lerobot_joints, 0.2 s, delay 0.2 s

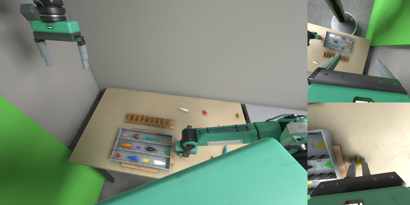R joints 27 56 -78 116 39 -69 -90, 335 -270 853, 0 0 -100, -41 -91 0, 17. L joints 132 15 -131 83 140 -89 22, 583 115 1380, -24 14 -96, 41 91 3, 110. Torso joints 862. Base. Head -19 50. Camera 128 -26 1648, 60 -21 -77, -32 -95 0
{"right_j1.pos": 26.5, "right_j2.pos": 56.5, "right_j3.pos": -78.3, "right_j4.pos": 115.6, "right_j5.pos": 39.2, "right_j6.pos": -68.5, "right_j7.pos": -90.0, "right_grip.pos": 16, "left_j1.pos": 131.7, "left_j2.pos": 14.8, "left_j3.pos": -131.1, "left_j4.pos": 83.1, "left_j5.pos": 140.0, "left_j6.pos": -89.0, "left_j7.pos": 21.6, "left_grip.pos": 100, "t1.pos": 862.4, "forward.pos": 0.0, "left.pos": 0.0, "turn_left.pos": 0.0, "pan.pos": -18.9, "tilt.pos": 50.4}

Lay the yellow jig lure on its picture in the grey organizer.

{"right_j1.pos": 26.7, "right_j2.pos": 56.7, "right_j3.pos": -78.2, "right_j4.pos": 116.1, "right_j5.pos": 39.4, "right_j6.pos": -68.9, "right_j7.pos": -89.9, "right_grip.pos": 14, "left_j1.pos": 131.7, "left_j2.pos": 14.8, "left_j3.pos": -131.1, "left_j4.pos": 83.1, "left_j5.pos": 140.0, "left_j6.pos": -89.0, "left_j7.pos": 21.7, "left_grip.pos": 100, "t1.pos": 862.4, "forward.pos": 0.0, "left.pos": -0.1, "turn_left.pos": 0.0, "pan.pos": -19.0, "tilt.pos": 50.4}
